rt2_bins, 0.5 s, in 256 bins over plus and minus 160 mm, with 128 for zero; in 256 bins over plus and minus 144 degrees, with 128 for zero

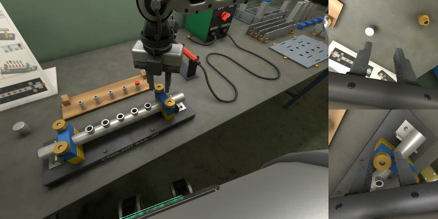R 390 -95 107, 0 0 -100, -48 -88 1, 36. L 362 332 216, 8 6 -99, -56 83 0, 37. Base. Head -17 54. Camera 110 -22 386, 57 -18 -80, -30 -95 0

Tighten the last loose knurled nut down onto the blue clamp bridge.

0 128 128 128 128 128 183 172 128 128 128 128 128 128 168 128 128 128 128 128
